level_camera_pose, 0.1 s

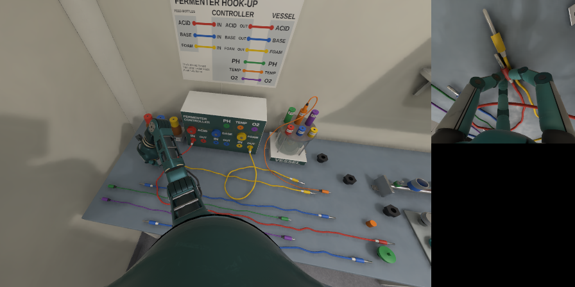R -280 679 409, -1 100 1, 96 0 28, 5, tips 0 -5 153, 18 10 149, -6 3 153. Base. Camera 695, 0 79 62, 100 0 0
R430670352499600501596500528005t500500500i500500500m500500500 B500500500

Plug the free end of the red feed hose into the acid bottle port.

R430671352499600500596501528006t500510495i499500500m512493493
